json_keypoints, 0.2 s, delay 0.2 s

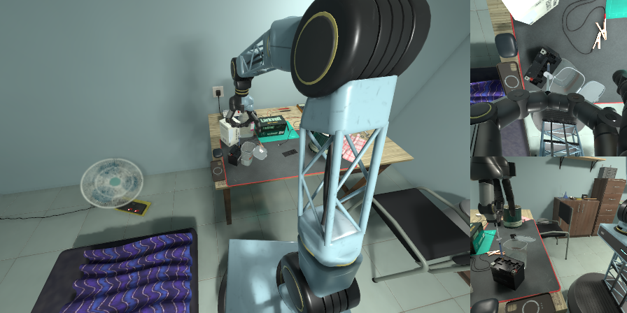R 683 202 992, -1 1 -100, 9 -100 -1, 0, tips 0 -12 158, 30 95 176, 0 6 160, -30 94 176. Base. Head 2 48. Camera 19 206 1496, 67 2 -74, 3 -100 0
{"arm": {"points": [684.0, 200.5, 1111.7, 681.6, 211.9, 991.9, 683.4, 192.0, 991.6], "thumb": [0.0, -12.2, 157.9], "index": [30.3, 94.9, 176.2], "middle": [0.0, 6.5, 160.0], "ring": [-30.3, 94.2, 176.1]}, "base": [0.0, 0.0, 0.000], "head": [0.034, 0.839]}

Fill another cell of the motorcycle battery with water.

{"arm": {"points": [684.3, 200.3, 1099.1, 682.0, 211.7, 979.3, 683.8, 191.8, 979.0], "thumb": [0.0, -7.3, 155.0], "index": [30.3, 94.8, 176.2], "middle": [0.0, -1.4, 155.9], "ring": [-30.3, 94.3, 176.0]}, "base": [-0.1, 0.0, 0.000], "head": [0.035, 0.839]}
